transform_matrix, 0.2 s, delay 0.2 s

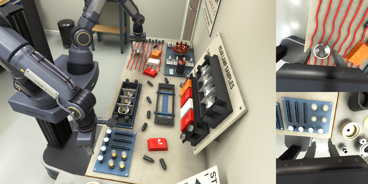R 403 -346 133, 0 0 -100, 34 -94 0, 37. L 291 535 44, 0 0 -100, 94 33 0, 68. Base. Camera 681 -679 773, -22 71 -67, 95 31 2
right matrix: 0.941 0.338 0.001 0.403 0.338 -0.941 -0.005 -0.346 -0.001 0.005 -1.000 0.133; gripper: 0.037
left matrix: -0.330 0.944 -0.003 0.291 0.944 0.330 -0.004 0.535 -0.003 -0.004 -1.000 0.044; gripper: 0.068
base: 0.000 0.000 0.000

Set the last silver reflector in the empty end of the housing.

right matrix: 0.941 0.338 0.001 0.403 0.338 -0.941 -0.004 -0.346 0.000 0.004 -1.000 0.133
left matrix: -0.330 0.944 -0.003 0.290 0.944 0.330 -0.004 0.535 -0.003 -0.004 -1.000 0.034; gripper: 0.028
